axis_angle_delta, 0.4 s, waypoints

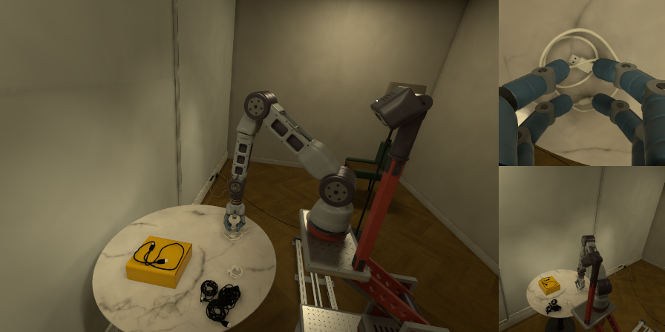R 632 -144 73, 1 -2 -100, 99 15 0, 19, tips 18 -18 147, 18 17 146, -18 17 146, -18 -17 146. Base. Camera 499 826 835, 8 -92 -39, -99 -13 9

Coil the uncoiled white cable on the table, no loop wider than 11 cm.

gripper: 4.1; thumb: 0.0 -1.6 0.4; index: 0.0 1.7 0.4; middle: 0.0 1.9 0.4; ring: 0.0 -1.9 0.4
base: 0.0 0.0 0.0
